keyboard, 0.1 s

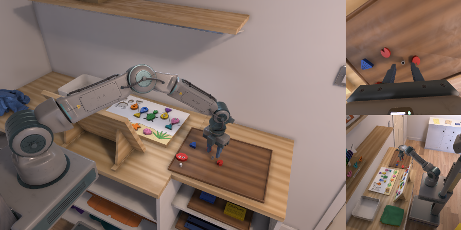R 205 807 812, 1 100 -1, 70 -1 -71, 40. Base. Camera 861, 1 59 80, 100 -2 0

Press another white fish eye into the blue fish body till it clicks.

> f5 x19
